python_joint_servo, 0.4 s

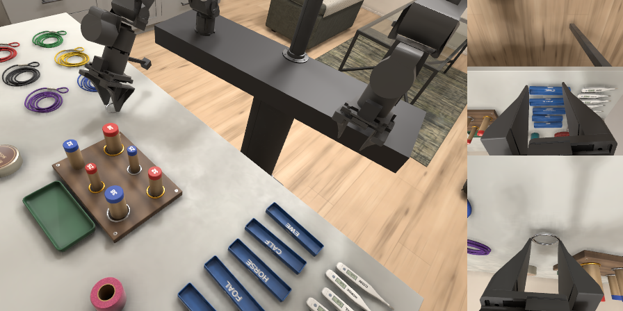R joints 4 25 121 -1 90 0, 482 -272 23, 57 3 -82, -6 100 0, 38. L joints 2 -6 117 55 89 -1, 315 291 162, 23 -2 -97, 4 100 -1, 48. Camera 853 284 574, -60 -28 -75, -56 81 14
right.servo_j([0.067, 0.442, 2.107, -0.015, 1.574, 0.000])
right.gripper.move(0.038)
left.servo_j([0.028, -0.109, 2.050, 0.967, 1.559, -0.013])
left.gripper.move(0.048)

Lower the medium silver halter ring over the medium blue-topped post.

right.servo_j([0.125, 0.453, 1.749, 0.266, 1.604, 0.045])
right.gripper.move(0.028)
